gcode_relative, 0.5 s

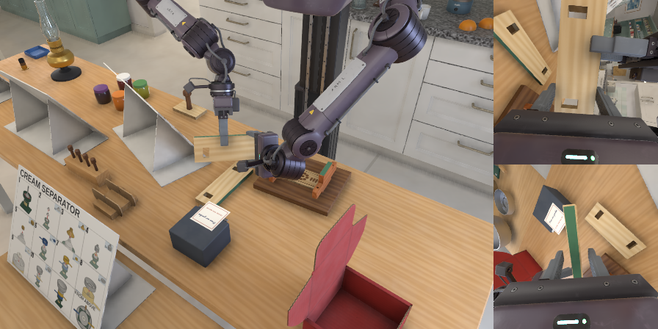R 462 -52 1018, 38 21 -90, -70 -57 -43, 44. L 429 17 993, -50 -77 -39, -37 -21 90, 69. Base. Camera 1160 473 1666, -64 -41 -65, -51 86 -4

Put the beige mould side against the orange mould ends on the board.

T1 G91 G1 X3.1 Y1.6 Z-6.7 A0.0 B0.0 C0.0 S3.7
T2 G91 G1 X0.0 Y0.0 Z0.0 A0.0 B0.0 C0.0 S59.6
